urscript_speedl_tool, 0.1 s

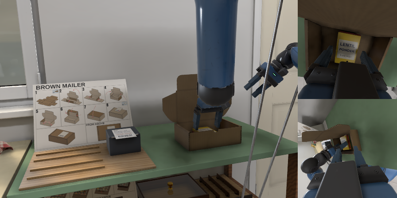R 431 167 1073, -69 70 20, 73 68 13, 40. L 233 303 1041, -8 97 25, 96 0 28, 90. Base. Camera 376, -1 17 99, 100 4 0

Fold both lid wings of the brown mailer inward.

speedl(in_tool([0.065, -0.122, 0.008, -0.01, -0.46, 1.58]), a=5) # right
rq_move(146) # right
speedl(in_tool([0.036, -0.074, -0.209, -0.14, 0.03, -0.04]), a=5) # left
rq_move(12) # left
set_base([0.000, 0.000, 0.00])
